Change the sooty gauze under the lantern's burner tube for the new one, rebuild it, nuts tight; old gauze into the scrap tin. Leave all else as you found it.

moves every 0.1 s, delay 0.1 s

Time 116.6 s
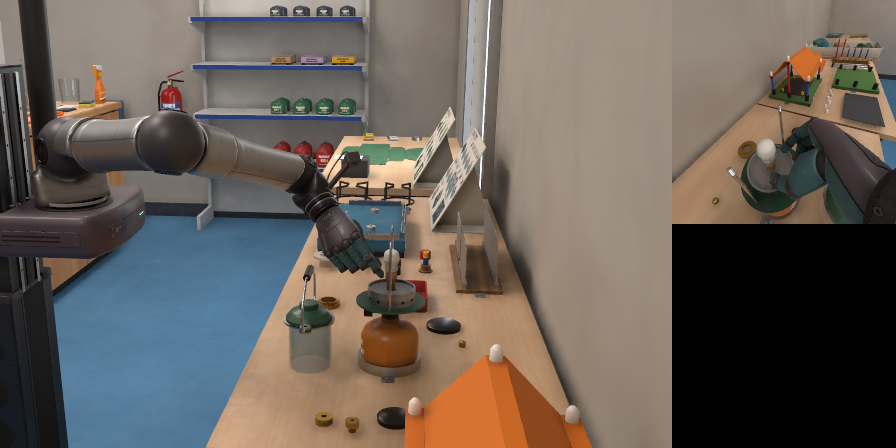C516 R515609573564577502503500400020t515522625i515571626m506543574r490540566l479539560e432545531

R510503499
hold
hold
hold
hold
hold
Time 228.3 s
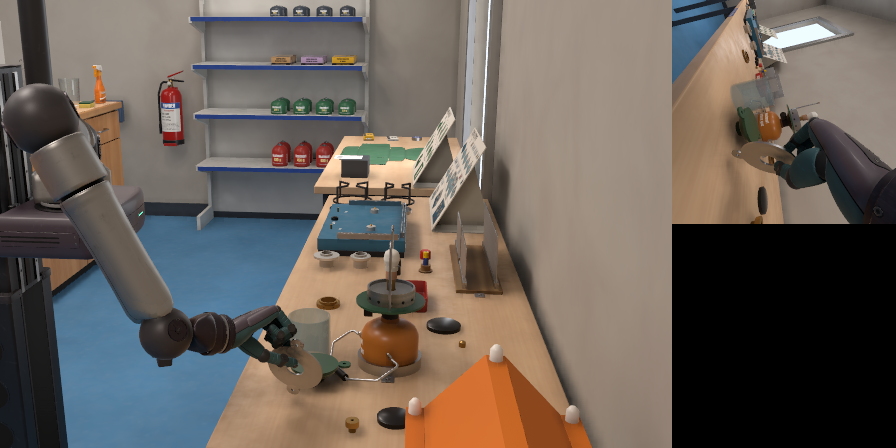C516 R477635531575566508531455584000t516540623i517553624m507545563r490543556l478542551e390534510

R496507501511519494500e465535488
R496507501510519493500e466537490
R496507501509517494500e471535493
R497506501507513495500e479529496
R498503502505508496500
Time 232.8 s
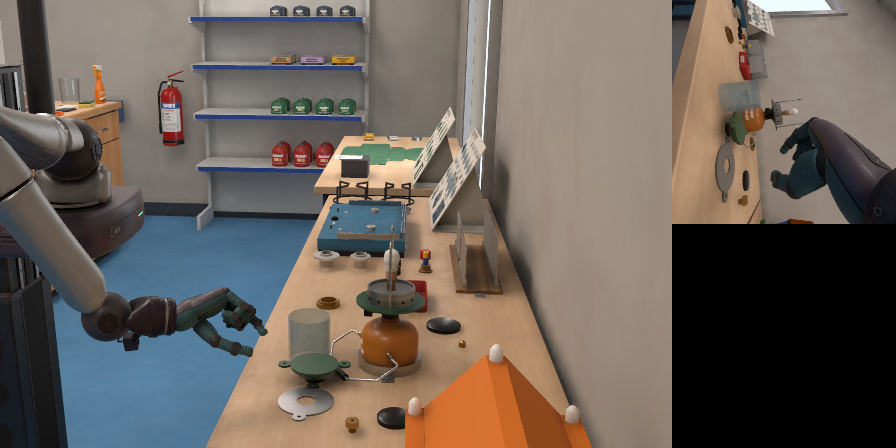C516 R461627534583552483544456578017t515525624i515569626m507544574r490540566l478539560e364535508

R515501508466487498500
R516501509463485498500e521485504
R517499510460482497500e524483506
R518498511458480496500e525481507
R518497513456477495500e525482508
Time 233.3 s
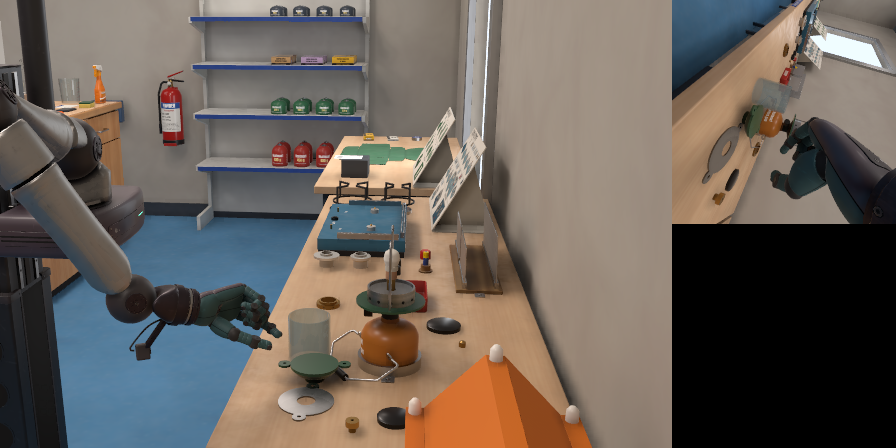C516 R468628537589540477525501597017t515525624i516569626m507544574r490540566l478539560e372529509

R519495515455475494500e525481509
R519493517454472493500e526481511
R519492518453470493500e526479513
R518492520452467492500e526480514
R518491523451465492500e525480515
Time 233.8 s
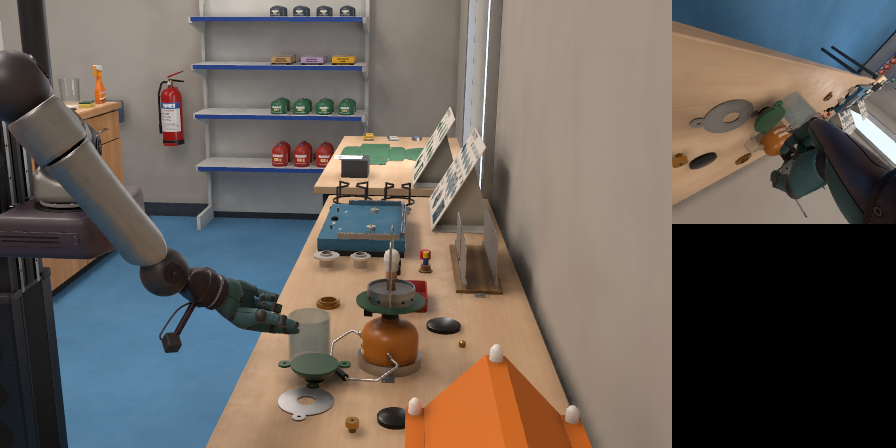C516 R477625543598520493493562578017t515525624i516569626m507544574r490540566l478539560e382521513

R517490525452463492500e525480516
R515489527452461492500e524480518
R513489527453460492500e524480519
R511490527453459492500e523480520
R510490528454458493500e522481520
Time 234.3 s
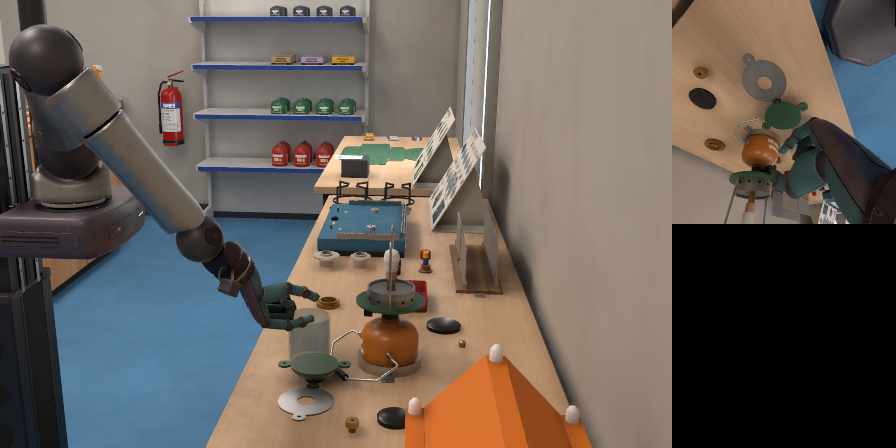C516 R484621555592518534478597509017t515525624i516569626m507544574r490540566l478539560e393513520

R507491528455456495500e520482521
R506490527455456495500e519482522
R503491524457457496500e517482523
R502491523459458497500e516483522
R501490520461459498500e513484521
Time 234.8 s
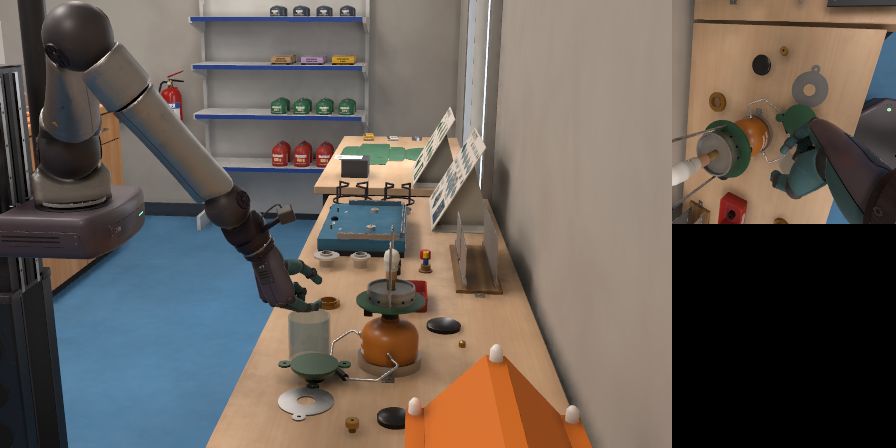C516 R486619567561546564504579439017t515525624i516569626m507544574r490540566l478539560e401505529

R500490519462460499500e512485521
R499490516464462500500e511487520
R498490514466464500500e510487520
R498489511468467501500e508488519
R498489509470469501500e507489518
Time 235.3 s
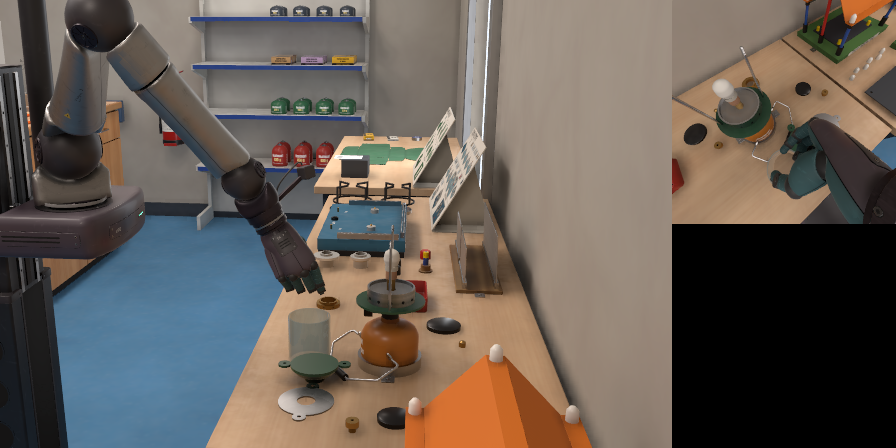C516 R485616575525580554548538421017t515525624i516569626m507544574r490540566l478539560e407499538

R498489508472472502500e506490516
R498489507474474502500e505491515
R498489506477477502500e504492514
R498490504479480502500e503493512
R498490504482483502500e503494510
